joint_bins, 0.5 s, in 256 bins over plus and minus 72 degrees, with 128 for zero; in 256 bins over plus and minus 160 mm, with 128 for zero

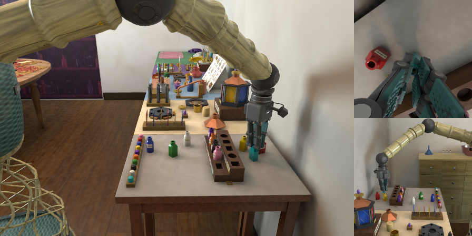R joints 111 22 36 68 -50 -60 -91, 937 -252 71, 0 -1 -100, -90 -43 1, 10. Torso joints 460. Camera 431 -911 494, 29 87 -39, 95 -32 0

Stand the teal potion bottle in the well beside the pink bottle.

133 129 126 132 130 128 138 0 128
